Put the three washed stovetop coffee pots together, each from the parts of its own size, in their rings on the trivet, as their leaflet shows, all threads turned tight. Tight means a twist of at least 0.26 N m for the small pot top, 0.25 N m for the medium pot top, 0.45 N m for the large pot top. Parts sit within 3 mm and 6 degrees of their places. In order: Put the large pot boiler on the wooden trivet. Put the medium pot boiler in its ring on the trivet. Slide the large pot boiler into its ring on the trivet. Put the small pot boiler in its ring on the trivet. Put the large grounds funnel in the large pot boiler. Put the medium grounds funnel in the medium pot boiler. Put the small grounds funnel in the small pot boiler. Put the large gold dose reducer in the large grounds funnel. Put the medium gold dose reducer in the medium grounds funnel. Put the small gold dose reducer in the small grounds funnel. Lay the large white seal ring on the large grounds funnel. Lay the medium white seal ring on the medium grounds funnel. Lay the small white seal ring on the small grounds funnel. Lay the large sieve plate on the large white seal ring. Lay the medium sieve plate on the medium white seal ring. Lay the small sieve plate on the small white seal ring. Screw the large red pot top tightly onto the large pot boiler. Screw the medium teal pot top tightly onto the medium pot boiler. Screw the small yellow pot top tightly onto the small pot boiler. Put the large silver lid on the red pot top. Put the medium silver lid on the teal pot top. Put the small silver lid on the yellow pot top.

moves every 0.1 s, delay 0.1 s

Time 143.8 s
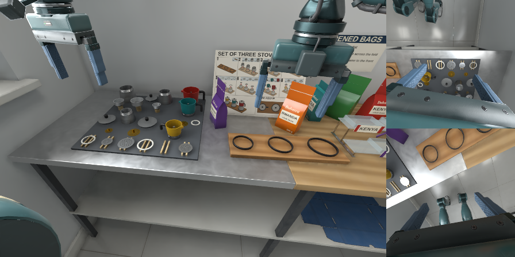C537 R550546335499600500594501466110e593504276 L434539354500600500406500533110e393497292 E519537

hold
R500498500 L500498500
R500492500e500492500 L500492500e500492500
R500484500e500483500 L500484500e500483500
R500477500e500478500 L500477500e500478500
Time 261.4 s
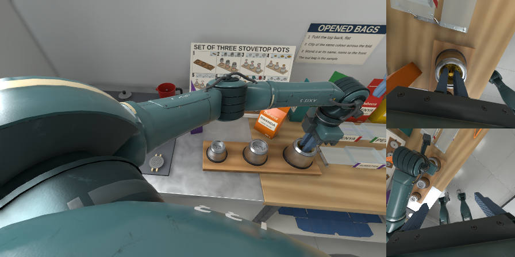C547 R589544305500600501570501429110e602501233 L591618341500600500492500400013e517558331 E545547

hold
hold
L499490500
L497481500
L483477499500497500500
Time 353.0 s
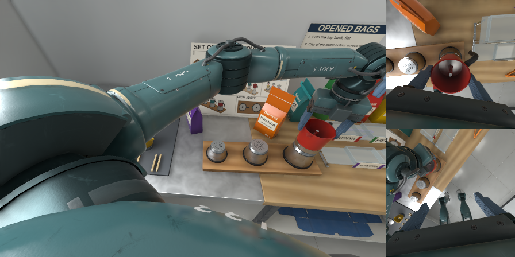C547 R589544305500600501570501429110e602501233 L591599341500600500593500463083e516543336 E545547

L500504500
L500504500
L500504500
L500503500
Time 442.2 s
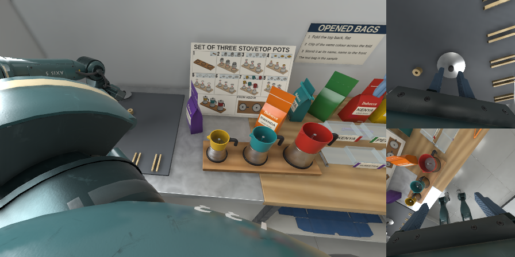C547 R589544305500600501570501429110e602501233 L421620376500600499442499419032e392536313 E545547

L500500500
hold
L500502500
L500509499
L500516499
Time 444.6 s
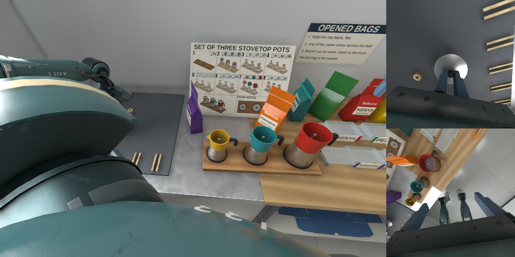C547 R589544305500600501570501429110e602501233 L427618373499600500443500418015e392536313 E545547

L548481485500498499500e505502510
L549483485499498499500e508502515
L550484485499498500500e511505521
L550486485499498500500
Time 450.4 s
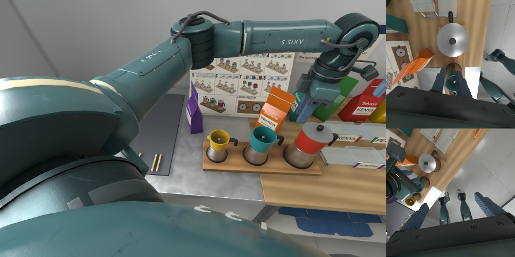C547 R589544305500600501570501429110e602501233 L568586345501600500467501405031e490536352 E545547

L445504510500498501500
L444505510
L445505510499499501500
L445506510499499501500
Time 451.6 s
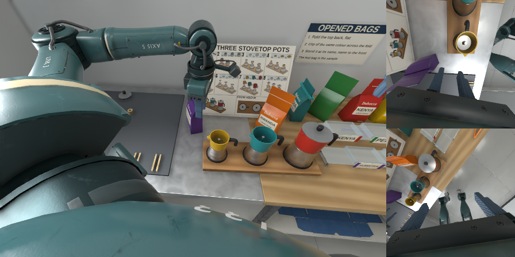C547 R589544305500600501570501429110e602501233 L498593357500600500473500404032e421540346 E545547

L446508511
L446509510500499501500
L446509510501499500500
L446509510501498500500e468498464
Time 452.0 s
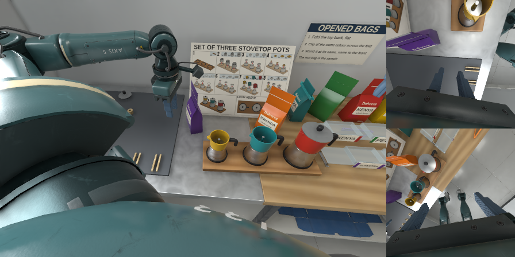C547 R589544305500600501570501429110e602501233 L478596361500600500475500403032e408539335 E545547

L446509510e472501465
L446509510500498501500
L446510510
L446510509500498501500
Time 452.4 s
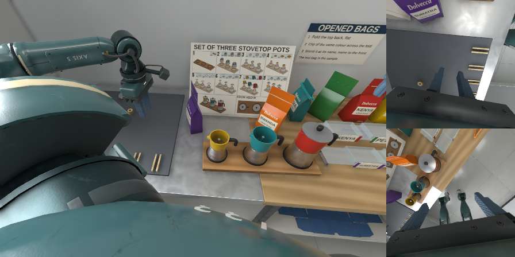C547 R589544305500600501570501429110e602501233 L452600366500600500478500402032e394538316 E545547

L446510510e488500475
L446511510500499500500
L447511510500499500500
L447511509500498501500
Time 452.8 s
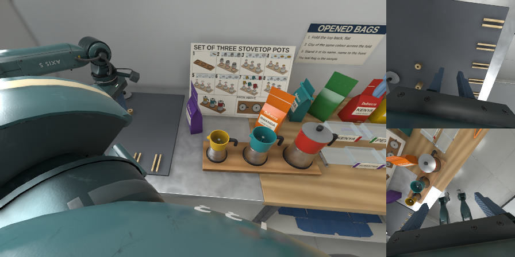C547 R589544305500600501570501429110e602501233 L432604369500600500480500402032e390537308 E545547

L447511509e496502489
L447511510501498500500
L446512510
L447513510500499501500
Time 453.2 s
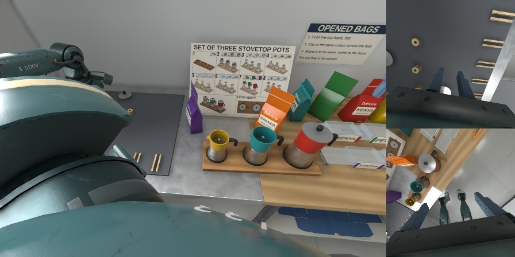C547 R589544305500600501570501429110e602501233 L406610374501600500483500402032e388538303 E545547

L448514509500499501500e501506505
L449515509500498501500e502508508
Re500501500 L454515508e504509512
L462515507
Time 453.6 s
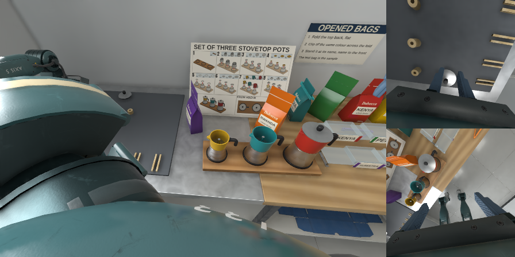C547 R589544305500600501570501429110e602501233 L386615377500600500484500401032e389539305 E545547

L473513506
L484511504501499501500
L493506502
hold
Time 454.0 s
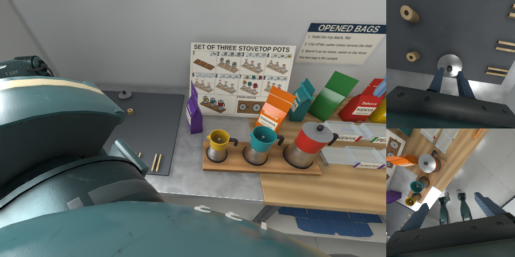C547 R589544305500600501570501429110e602501233 L373621379500600500486500401032e391542310 E545547

L500500500
hold
L500502500
L501509500
L501516501
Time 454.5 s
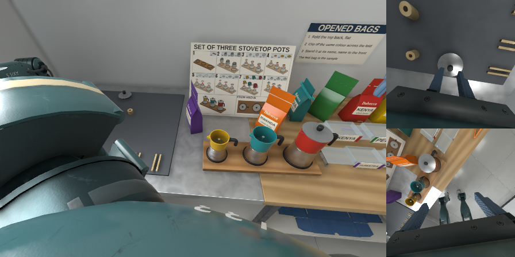C547 R589544305500600501570501429110e602501233 L373621380500600500486500401032e391542310 E545547

L501516501
L500512501
L500507500
hold
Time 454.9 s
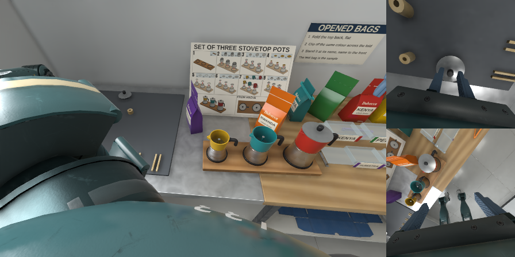C547 R589544305500600501570501429110e602501233 L373628380500600500486500401032e392544313 E545547

hold
L500499500499500500468
hold
L500500500500500500500
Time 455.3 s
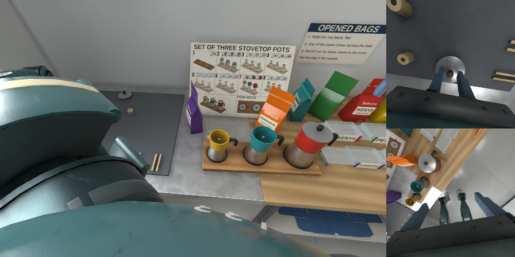C547 R589544305500600501570501429110e602501233 L373628380500600500486500401032e392544313 E545547

hold
hold
hold
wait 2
L502491500
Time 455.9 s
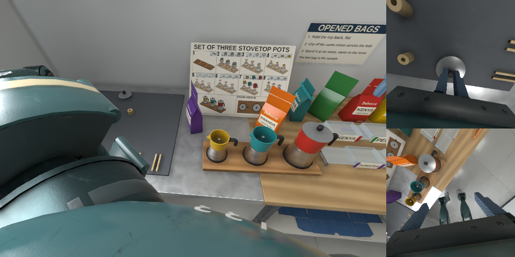C547 R589544305500600501570501429110e602501233 L373628380500600500486500401014e392544313 E545547

L506481499
L520475495e492493484
L535474493
L545477491
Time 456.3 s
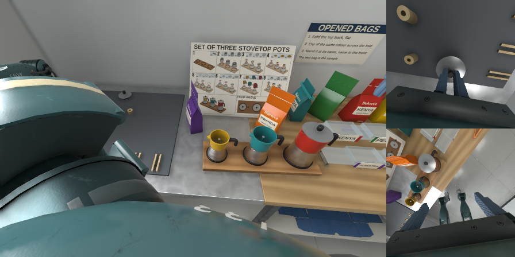C547 R589543305500600501570501429110e602501233 L377621379500600500486500401014e390541309 E545547

L550480490500500499500
L552483489e497494492
L553484489e498498494
L553486490
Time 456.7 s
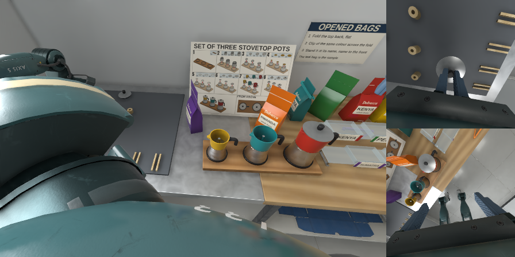C547 R589543305500600501570501429110e602501233 L398612375499600500486500401014e388537303 E545547

L552487489499500499500
L553488489
L554488489e503501510
L554489489e504503513
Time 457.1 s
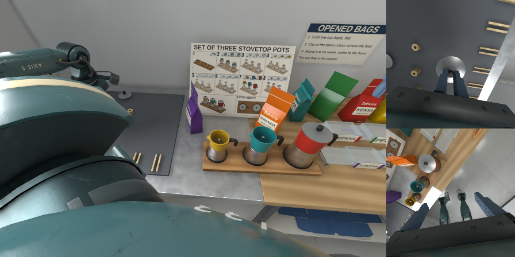C547 R589544305500600501570501429110e602501233 L423606370499600500486500401014e389536305 E545547

L554489489e508502520
L554490489e510503524
L553490489
L553490489500500499500
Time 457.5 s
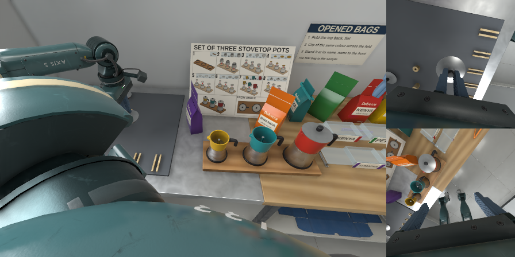C547 R589544305500600501570501429110e602501233 L443602365499600500486500401014e392538312 E545547

L553491489
L554491488
L554491488
L554492488
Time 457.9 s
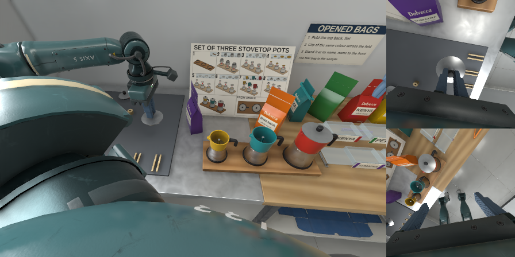C547 R589544305500600501570501429110e602501233 L469598360499600500486500401014e403538330 E545547

L553492489499500499500
L554492489
L554493489
L554493489
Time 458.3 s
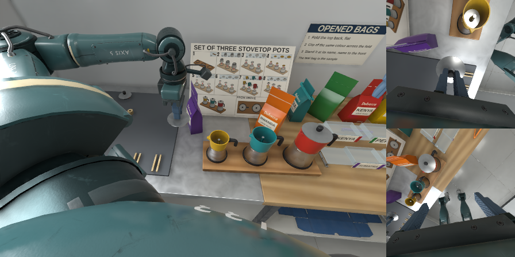C547 R589544305500600501570501429110e602501233 L489595356500600500486500401014e415540342 E545547

L553494489
L553494488e552499522
L554494488e554496519
L554495489
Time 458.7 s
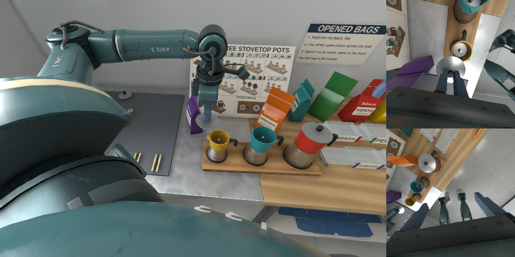C547 R589544305500600501570501429110e602501233 L512592351500600500486500401014e437540353 E545547

L553496489
L553497489
L553499489
L548501490
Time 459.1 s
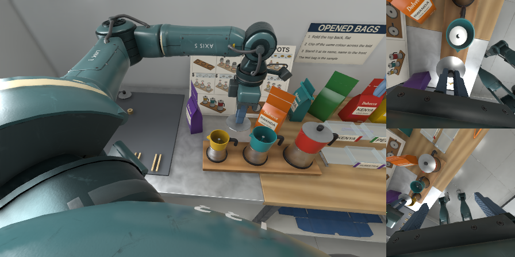C547 R589544305500600501570501429110e602501233 L535590347500600500486500401014e461539357 E545547

L540504491
L527508495
L515510498
L505507499
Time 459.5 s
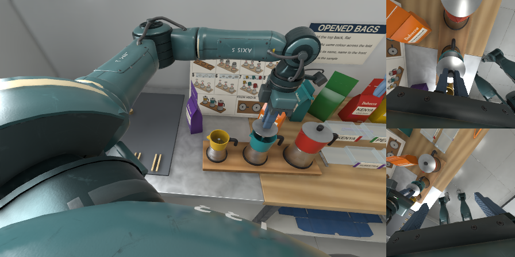C547 R589544305500600501570501429110e602501233 L553593343500600500486500401014e479540355 E545547

L501502499
hold
hold
hold
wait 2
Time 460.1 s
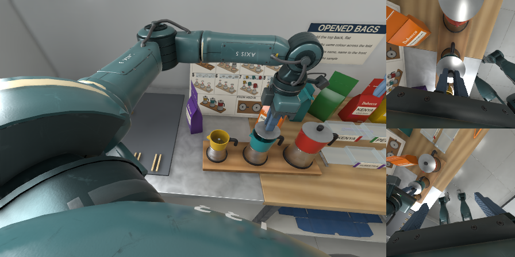C547 R589544305500600501570501429110e602501233 L554594343500600500486500401014e480541355 E545547

hold
L499501501
L499503501
L500505500
L500505500
L500505500
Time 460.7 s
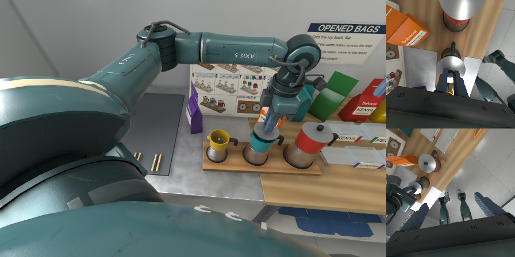C547 R589544305500600501570501429110e602501233 L553595343500600500486500401014e479541355 E545547

L499505501
L500505500
L500505500
L500505500
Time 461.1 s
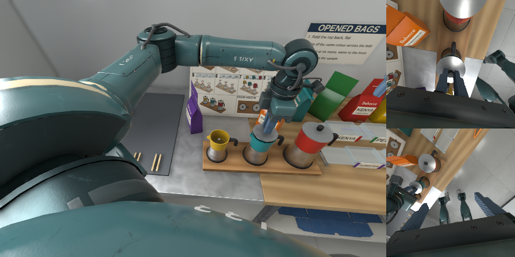C547 R589544305500600501570501429110e602501233 L553597343500600500486500401014e479542355 E545547

L500505500
L500504500500500500511
hold
hold
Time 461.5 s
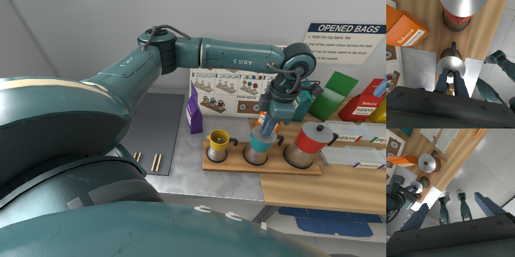C547 R589544305500600501570501429110e602501233 L553599343500600500486500401025e479543355 E545547

hold
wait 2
L500490500
L497481502
L485476509500499500500
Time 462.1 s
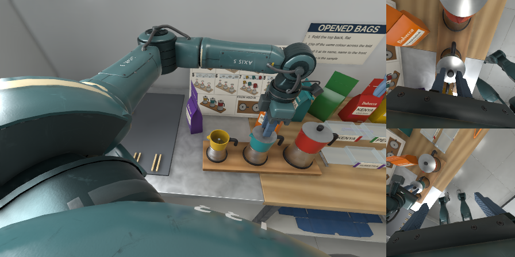C547 R589544305500600501570501429110e602501233 L553598343500600500486500401025e479543355 E545547

L472475517
Re500500501 L463478524499498500500e462488505
L459483526499497500507
L457487527500497501500
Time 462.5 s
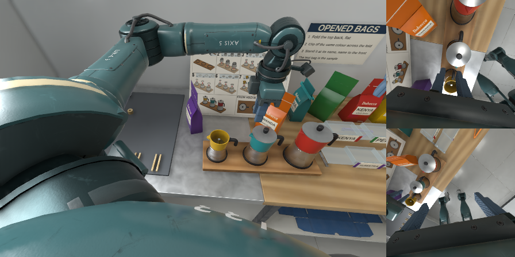C547 R589544305500600501570501429110e602501233 L543588349501600500487500401025e468538357 E545547

L456488527500498501500
L455490528500498501500
L455492528500497500500
L455492529500497500500
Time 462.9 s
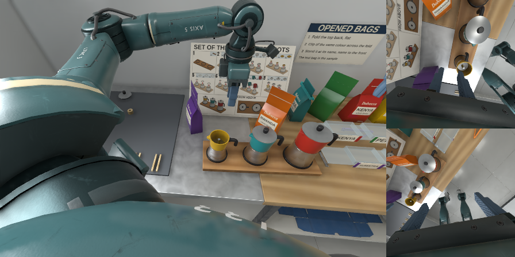C547 R589544305500600501570501429110e602501233 L524582361500600500491500400032e450537356 E545547

L455492529500497501500
L456494528
L456495528500498500500
L455496528501497500500
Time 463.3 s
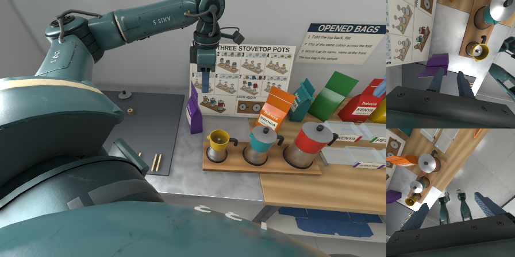C547 R589544305500600501570501429110e602501233 L505579373500600499495499400032e434537352 E545547

L456498528501497501500
L460500525500498501500
L467502521500498500500
L477504515
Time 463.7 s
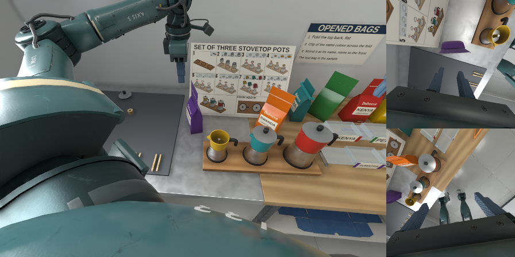C547 R589544305500600501570501429110e602501233 L487578385500600499498499400032e424538347 E545547

L485505509500499501500
L493504504
hold
hold
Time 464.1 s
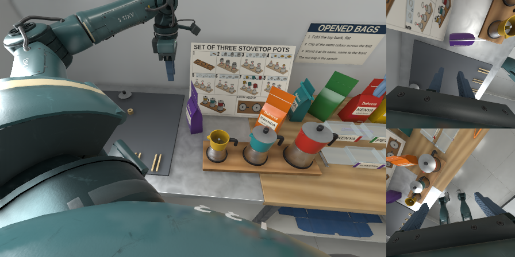C547 R589544305500600501570501429110e602501233 L479580389499600499500499400032e420538345 E545547

hold
hold
hold
L501500500
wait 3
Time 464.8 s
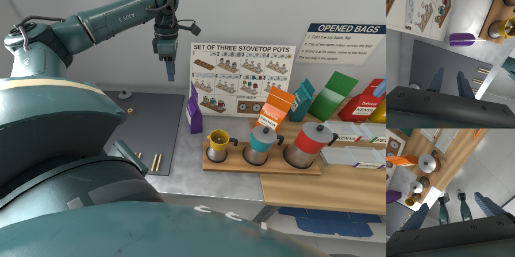C547 R589544305500600501570501429110e602501233 L480580389499600499500499400032e421538345 E545547

B499502498
B495507490
B489514480
B483522469
B479528462
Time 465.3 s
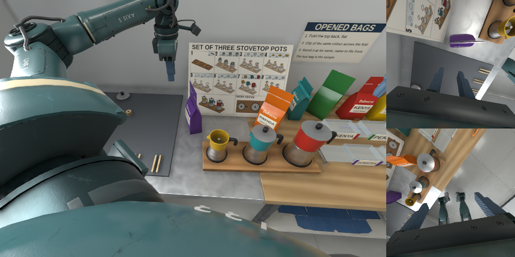C547 R589544305499600501570501429110e602501233 L479580389499600499500499400032e420538345 E545547

B476532456
B475534453
B475534452
B476532455
